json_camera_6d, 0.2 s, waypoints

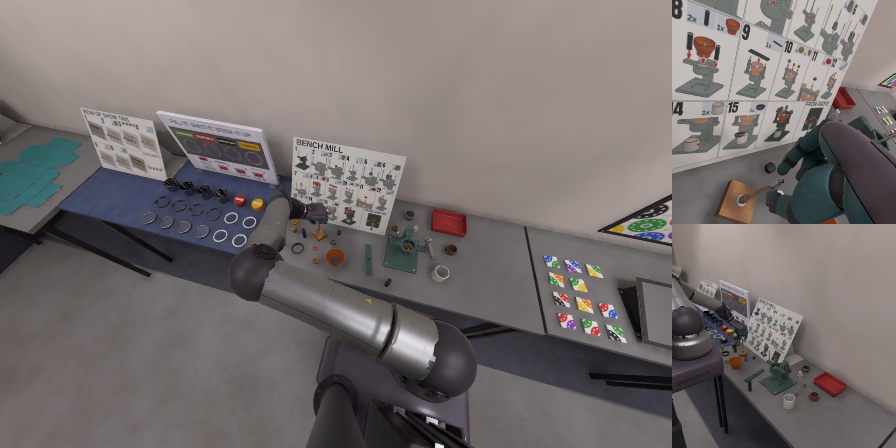R -74 -16 927, 6 49 87, 89 -42 18, 9, tips 15 29 125, 15 63 125, 6 44 74, -10 40 66, -22 39 60. Base. Camera 1715, 0 -52 -85
{"arm": {"position": [-0.074, -0.016, 0.927], "rotation": [-0.456, -0.761, 0.462, 0.888, -0.422, 0.182], "gripper": 0.009, "thumb": [0.015, 0.029, 0.125], "index": [0.015, 0.063, 0.125], "middle": [0.006, 0.044, 0.074], "ring": [-0.010, 0.040, 0.066], "little": [-0.022, 0.039, 0.060]}, "base": [0.000, 0.000, 0.000]}

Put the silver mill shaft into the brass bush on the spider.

{"arm": {"position": [-0.074, -0.014, 0.932], "rotation": [-0.456, -0.761, 0.461, 0.888, -0.421, 0.183], "gripper": 0.010, "thumb": [0.016, 0.029, 0.124], "index": [0.015, 0.064, 0.125], "middle": [0.006, 0.044, 0.074], "ring": [-0.010, 0.040, 0.066], "little": [-0.021, 0.039, 0.060]}, "base": [0.000, 0.000, 0.000]}
